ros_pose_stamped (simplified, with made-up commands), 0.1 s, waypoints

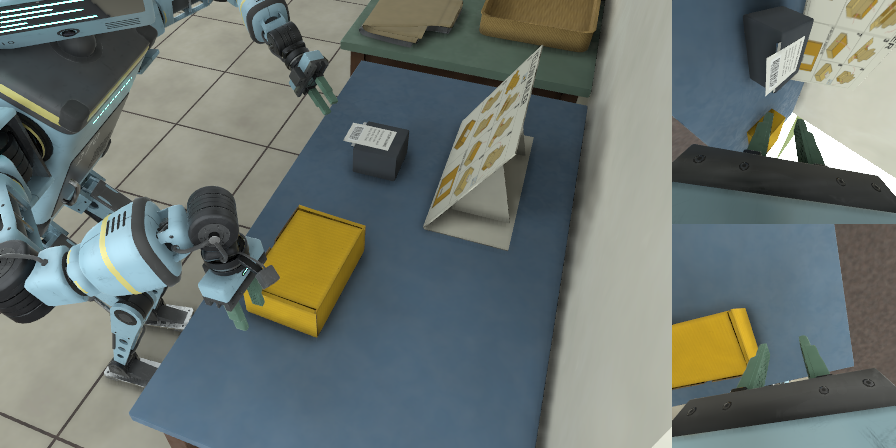R 608 -401 961, 15 -3 -99, -20 -98 0, 42. L 590 237 924, 68 -61 -41, 45 -10 89, 30. Base. Camera 874 -904 1755, -16 67 -73, 97 22 -1
right_pose: {position: {x: 0.6085, y: -0.4005, z: 0.9606}, orientation: {x: 0.992, y: -0.098, z: 0.077, w: 0.007}}
right_gripper: {position: 0.0423}
left_pose: {position: {x: 0.5903, y: 0.2369, z: 0.9245}, orientation: {x: 0.723, y: 0.426, z: 0.164, w: 0.519}}
left_gripper: {position: 0.0305}
base: {forward: 0.0000, left: 0.0000, turn_left: 0.000}

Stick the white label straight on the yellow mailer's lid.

right_pose: {position: {x: 0.6143, y: -0.4186, z: 0.9650}, orientation: {x: 0.994, y: -0.095, z: 0.058, w: 0.003}}
right_gripper: {position: 0.0430}
left_pose: {position: {x: 0.5959, y: 0.2540, z: 0.9250}, orientation: {x: 0.707, y: 0.392, z: 0.176, w: 0.561}}
base: {forward: 0.0000, left: -0.0001, turn_left: 0.000}
